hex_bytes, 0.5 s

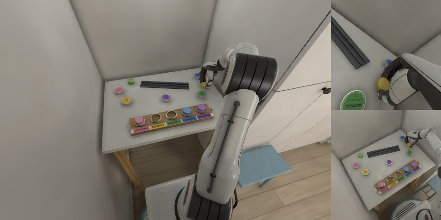R 271 589 772, -1 100 0, -25 0 97, 40, tips 21 35 177, 34 96 178, 9 96 178, -14 57 94, -31 56 85. Camera 622, 0 75 67, 100 0 0

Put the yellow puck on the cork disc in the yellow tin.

82C7EC783800800800D2780C84A7EF8017DD7F68007F17F08027FF79D80B8147BD
